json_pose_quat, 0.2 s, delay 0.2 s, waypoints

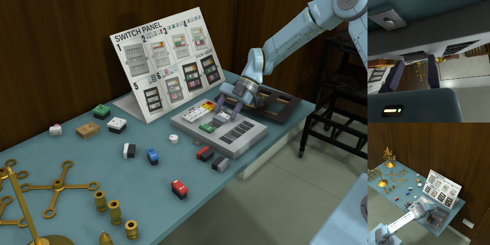R 575 -26 868, 0 69 -72, -100 0 0, 53. Camera 52 750 1475, 57 -60 -57, -73 -69 0
{"arm": {"position": [0.575, -0.026, 0.868], "rotation": [0.263, -0.656, 0.657, 0.263], "gripper": 0.053}}

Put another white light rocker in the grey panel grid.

{"arm": {"position": [0.575, -0.025, 0.879], "rotation": [0.263, -0.657, 0.653, 0.268], "gripper": 0.054}}
